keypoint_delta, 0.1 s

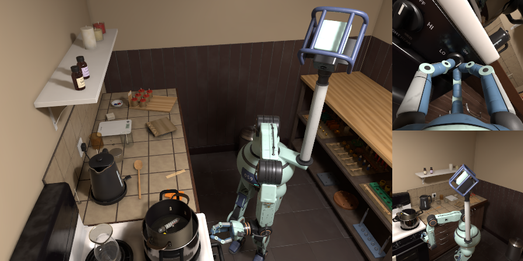R 59 1194 848, -99 -2 -15, -14 -32 94, 7, tips 0 -15 147, 4 8 143, -9 4 144. Base. Camera 2034, -1 57 82, 100 2 0

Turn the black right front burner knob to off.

R500501500501501496499498504t499527483i502480495m508486492 B500500500
